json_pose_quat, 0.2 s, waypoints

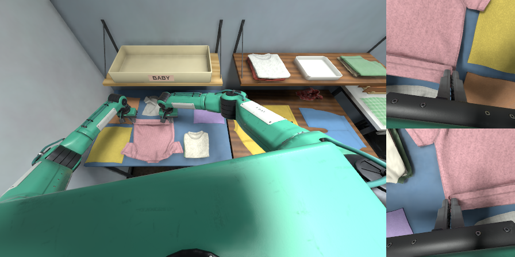R 630 48 102, 1 0 -100, 18 98 0, 4. L 678 303 103, 3 -1 -100, 18 98 0, 3. Base. Camera 123 -11 847, 49 -9 -87, -18 -98 0
{"right": {"position": [0.630, 0.048, 0.102], "rotation": [0.004, 0.092, 0.996, -0.001], "gripper": 0.004}, "left": {"position": [0.678, 0.303, 0.103], "rotation": [0.013, 0.091, 0.996, -0.004], "gripper": 0.003}, "base": [0.000, 0.000, 0.000]}

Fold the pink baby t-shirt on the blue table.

{"right": {"position": [0.649, 0.044, 0.088], "rotation": [0.020, 0.091, 0.996, -0.003], "gripper": 0.002}, "left": {"position": [0.696, 0.300, 0.090], "rotation": [0.028, 0.091, 0.995, -0.001], "gripper": 0.002}}
